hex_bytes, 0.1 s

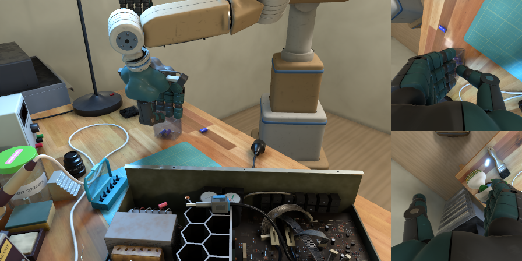R -213 136 1227, 0 100 0, -15 0 -99, 156, tips 0 -96 181, 43 93 184, 14 93 184, -14 93 184, -43 93 184. L -111 362 739, 16 92 37, -37 40 -84, 0, tips 0 12 173, 43 -13 180, 14 -13 180, -14 -13 180, -43 -13 180. Camera 449, -2 49 87, 100 4 0

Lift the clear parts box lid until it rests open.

8007FF8008008008000008008008008008008008008008008008008008008008007FA80E7FE81480B7FDFFF800800800800814803800814803800814803800814803
